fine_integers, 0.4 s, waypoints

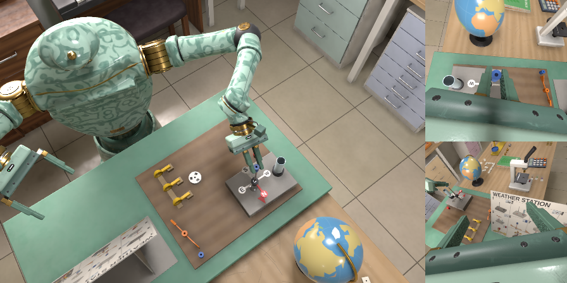R 567 -115 437, 57 58 -57, 71 -70 0, 110. L 609 399 236, 71 7 -70, 10 -100 0, 17. Camera 952 169 1201, -44 13 -89, 35 94 -4
56704,-11510,43743,-23144,-9684,-12027,11000,60852,39866,23585,-28604,-1436,-12051,1698

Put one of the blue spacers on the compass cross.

56769,-11427,43664,-23065,-9860,-11925,11000,60982,40167,22840,-28599,-1404,-12053,834
